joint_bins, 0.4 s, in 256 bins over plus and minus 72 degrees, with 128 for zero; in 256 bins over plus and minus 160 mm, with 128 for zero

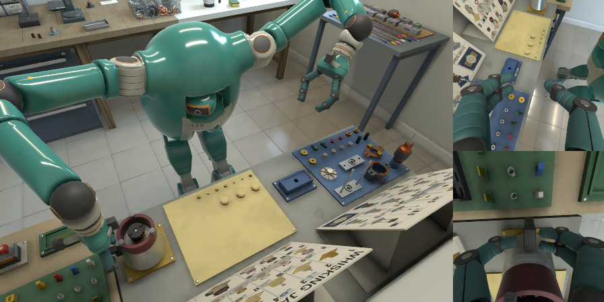R joints 124 96 -108 101 -76 74 25, 483 -420 60, -1 -1 -100, -100 -2 1, 30, tips 0 -24 129, 12 23 131, -12 23 131. L joints 76 125 -39 127 -29 59 -143, 378 242 237, 16 -62 -76, -97 -26 1, 50, tips 0 34 146, 12 -33 147, -12 -33 147. Torso joints 388. Base. Camera 849 -295 709, -61 32 -72, 46 89 1

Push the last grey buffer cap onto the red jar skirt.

127 126 128 125 129 128 127 61 128 128 128 128 128 128 128 128 128 128 128 128 128 128 128 128 101 128 128 128 128 128 128 128 128 128 128 128 128 128
